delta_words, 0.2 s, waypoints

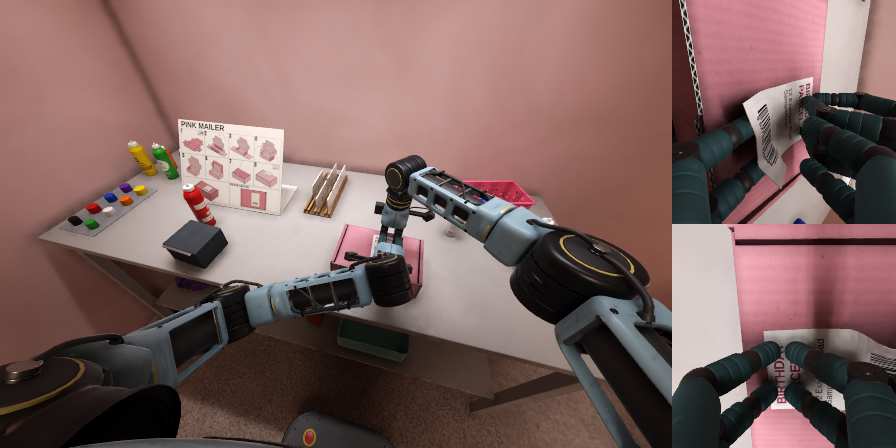R 153 485 430, 1 100 4, -28 4 -96, 2, tips 19 -10 129, 19 9 129, -19 8 129, -19 -13 130. L 130 463 354, 20 66 73, 18 -76 63, 32, tips 19 21 131, 19 -27 131, -19 -21 131, -19 21 131. Base. Head 14 45. Camera 573, 0 70 71, 100 0 0

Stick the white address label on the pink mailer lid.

R down 6 near 2 tipnear 1 open 6t500497501i500503501m500504501r500501500 L left 2 down 1 near 6 tipaway 0 close 3t500500500i500504500m500499500r500501500 B500500500 E499500
